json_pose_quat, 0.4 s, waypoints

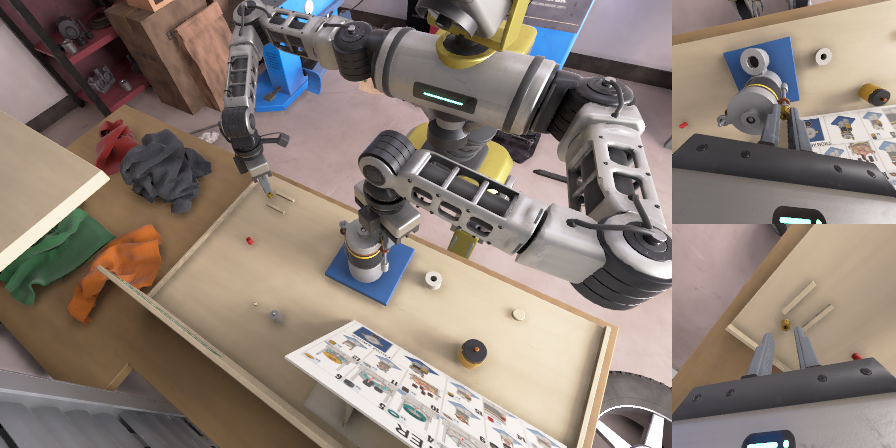R 289 -383 905, 0 0 -100, 51 86 0, 29. L 343 13 1036, 0 0 -100, 37 93 0, 12. Base. Camera 628 167 1586, -40 -38 -83, -55 83 -11
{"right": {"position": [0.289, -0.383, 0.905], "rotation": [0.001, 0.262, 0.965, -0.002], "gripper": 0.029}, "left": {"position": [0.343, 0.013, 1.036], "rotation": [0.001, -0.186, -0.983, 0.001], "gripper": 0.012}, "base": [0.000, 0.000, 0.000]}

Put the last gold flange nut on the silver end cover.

{"right": {"position": [0.290, -0.381, 0.884], "rotation": [0.001, 0.279, 0.960, -0.002], "gripper": 0.020}, "left": {"position": [0.342, 0.014, 1.036], "rotation": [0.001, -0.189, -0.982, 0.001], "gripper": 0.022}}
